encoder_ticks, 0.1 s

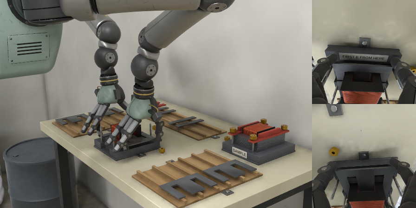R joints 94 34 -122 128 -56 -15 -3, 358 -111 44, 0 14 -99, -100 -1 -1, 98, tips 0 -61 145, 23 102 130, 0 55 147, -23 102 130. L joints 88 25 -113 124 -63 -16 5, 357 55 42, 1 -13 -99, 100 0 1, 99, tips 0 60 145, 23 -103 129, 0 -56 146, -23 -101 130. Torso joints 812. Base. Camera -221 -1081 470, 53 81 -27, 83 -55 -3
3119,2435,664,3507,1414,1877,2016,98,0,-61,145,23,102,130,0,55,147,-23,102,130,3052,2337,757,3461,1337,1865,2101,99,0,60,145,23,-103,129,0,-56,146,-23,-101,130,812,0,0,2048

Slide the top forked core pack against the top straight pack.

3119,2434,664,3507,1415,1876,2016,98,0,-60,145,23,102,130,0,57,146,-23,102,130,3052,2337,757,3461,1337,1865,2101,60,0,49,145,23,-100,131,0,-40,146,-23,-101,130,812,0,0,2048
